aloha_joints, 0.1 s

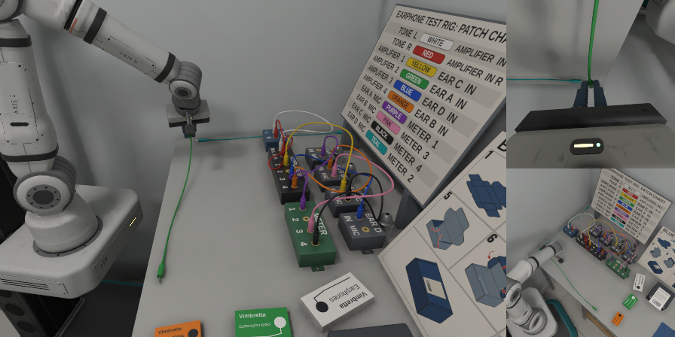R joints -31 1 128 39 55 71, 316 287 873, -22 47 -85, -90 -43 -1, 10. Torso joints 293. Camera 640 -533 1281, -14 84 -53, 99 15 -1
[-0.537, 0.009, 2.228, 0.683, 0.968, 1.241, 0.09, 0.293]

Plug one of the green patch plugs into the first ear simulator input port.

[-0.571, 0.052, 2.090, 0.497, 1.039, 1.319, 0.00, 0.293]
